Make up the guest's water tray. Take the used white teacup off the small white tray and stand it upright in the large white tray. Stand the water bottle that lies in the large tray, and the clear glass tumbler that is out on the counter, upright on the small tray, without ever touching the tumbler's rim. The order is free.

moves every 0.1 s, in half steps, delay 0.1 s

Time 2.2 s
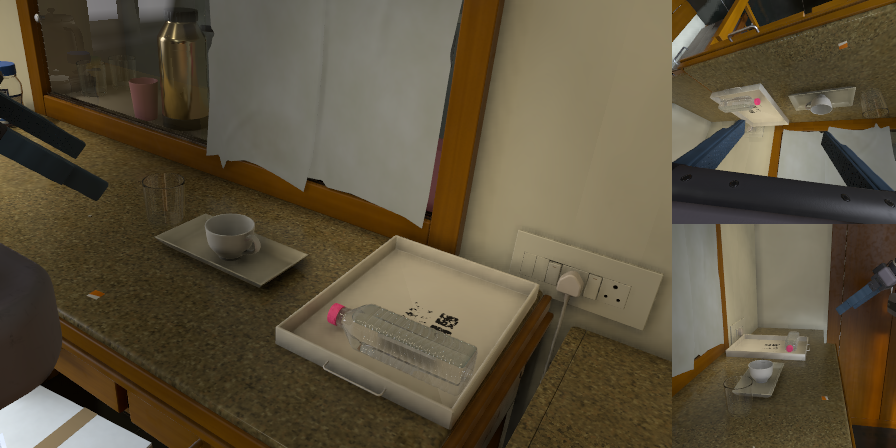C527 R431570419565565540449498586128e413464354

hold
R504506509
R510514522498502501500
R518528543497506499500
R525540563496508500500
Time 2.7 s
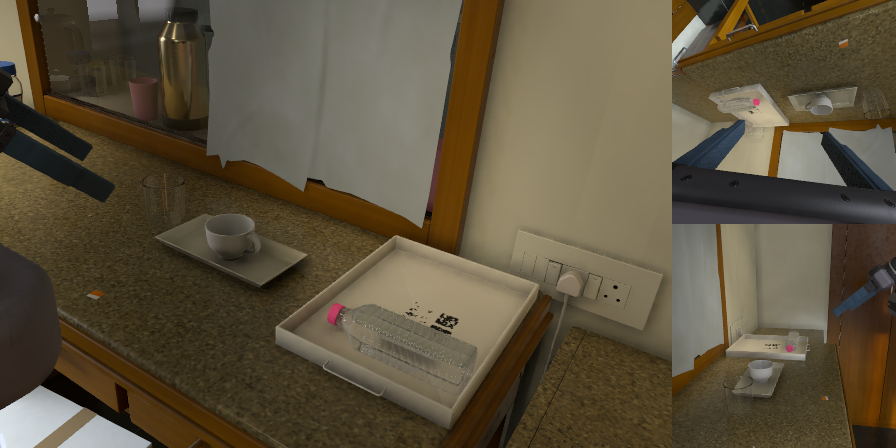C527 R433574424566565538451499587128e410465360

R530548574496512500500
R532550578496512502500
R532552578497512504500
R530552579499510503500
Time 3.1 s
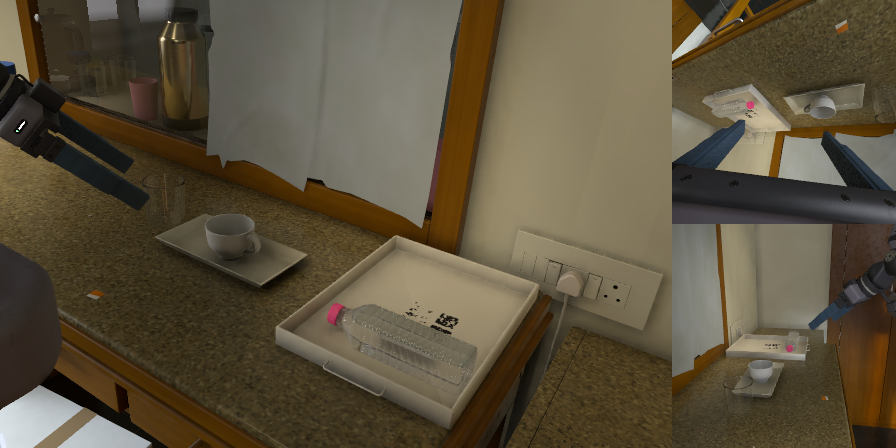C527 R440585441568567528460502592128e408475380

R530550579498510501500
R531550581499510503500
R531550581501508502500
R531550581503506501500
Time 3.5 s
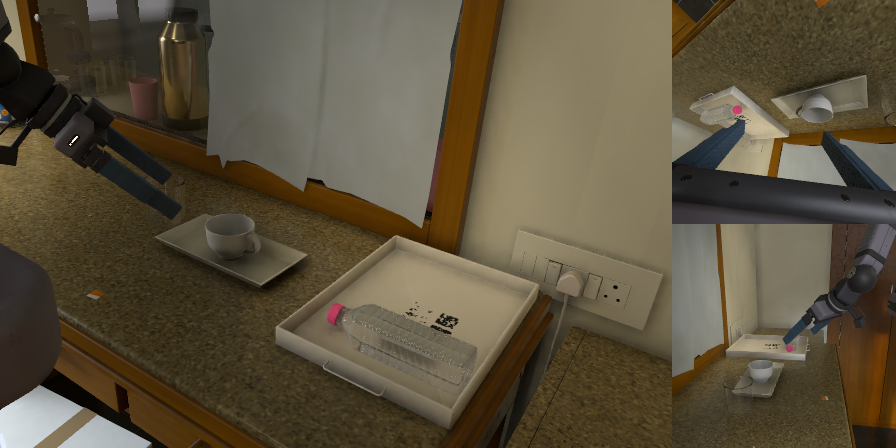C527 R446595456570568522467503594128e409485392

R531550581503506501500
R533552580504506503500
R535552574504504503500
R537552566504502500500
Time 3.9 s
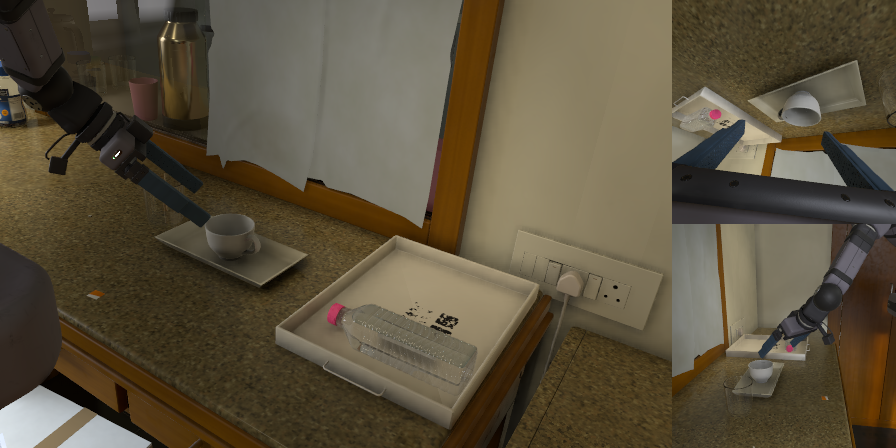C527 R455608475570569519473502596128e413506408

R534544548504502500500
R524530528
R513514514
hold
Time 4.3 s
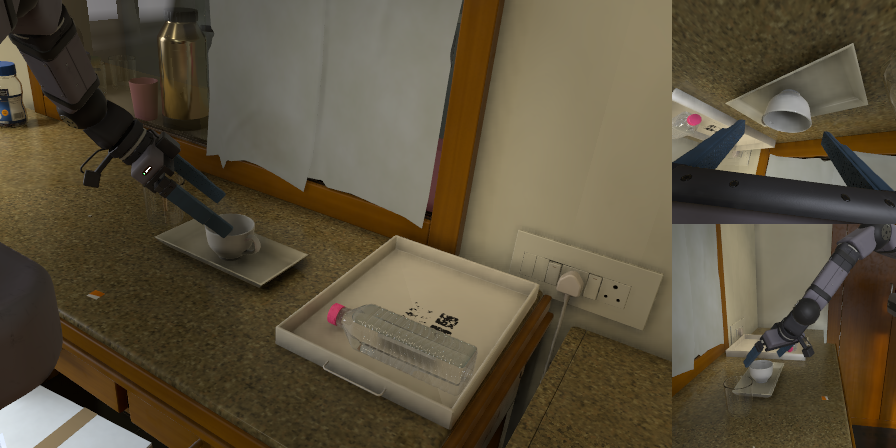C527 R461615482570569519474500597128e416516412

R501502502
hold
R500500500
R503508501
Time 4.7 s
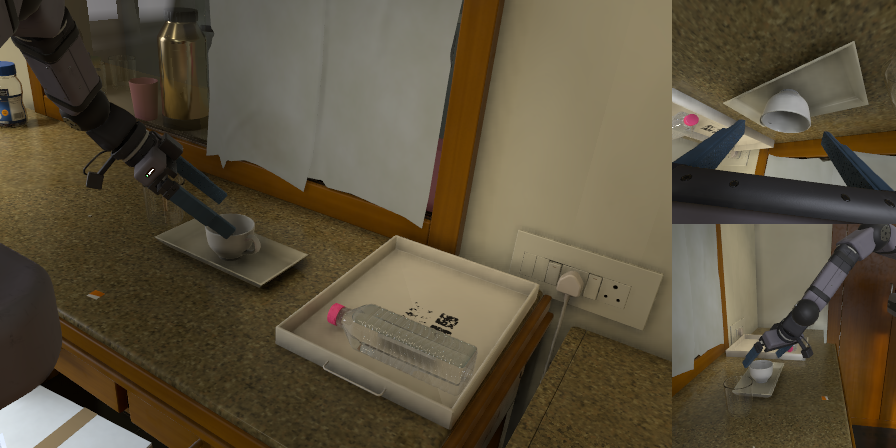C527 R461615483570569519474500596128e417516412

R509522505
R514536507
R517546508
R516540506
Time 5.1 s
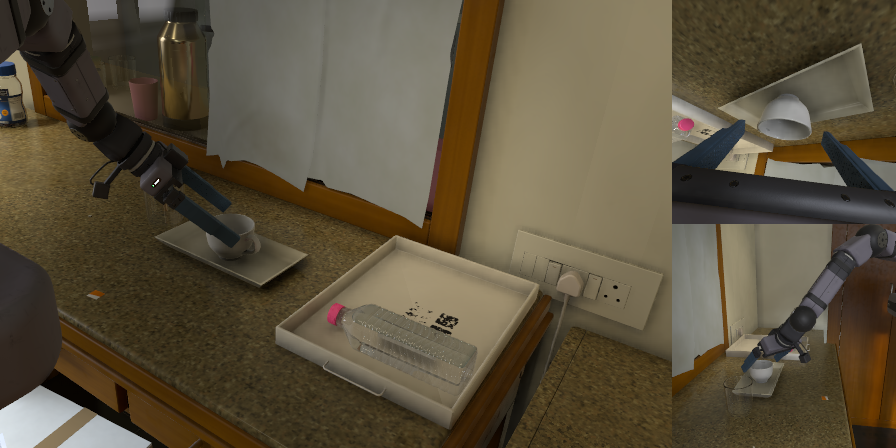C527 R463622484570569519474500597128e418523413

R511526504500500500460
R505512502500500500460
R502506499500500500460
R501502502500498500460
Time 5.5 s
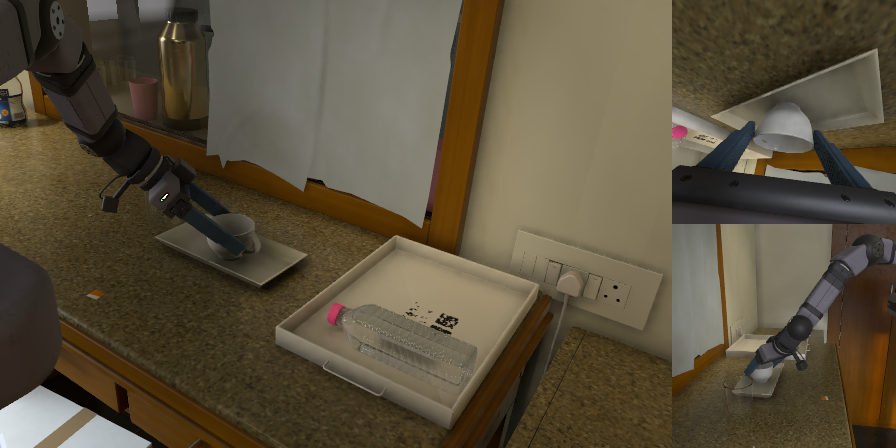C527 R465626484570569519474500597087e419526414

R498502501500498500460
R500502500500500500490
R500502500500500500490
R500502500500500500490
hold
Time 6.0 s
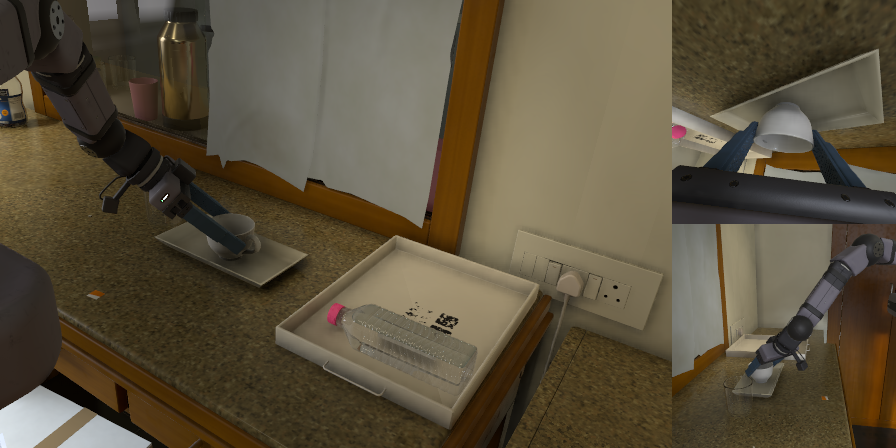C527 R465626484570568519473500596086e419526414

hold
R500488500
R506472499
R529452491500502500500
R554446479500504500500
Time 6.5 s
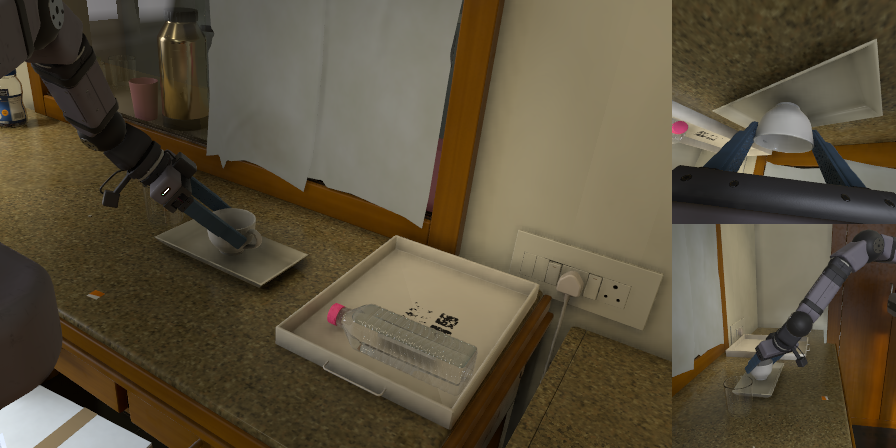C527 R468621484570569519474500597086e420521413

R578460473500506500500
R591480469500506500500
R597492466499508498500
R597496466499508498500
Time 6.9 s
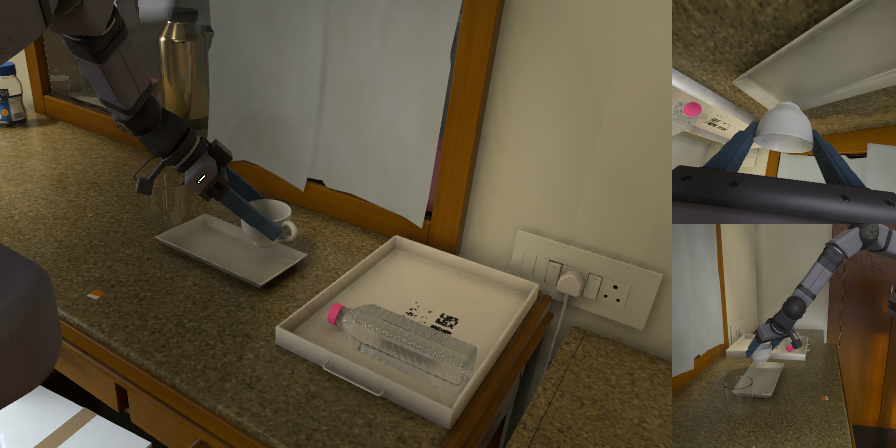C527 R487615477571569516478500598086e431513411

R598500463500506500500
R596500464500506500500
R597498466500506500500
R597498466500506500500
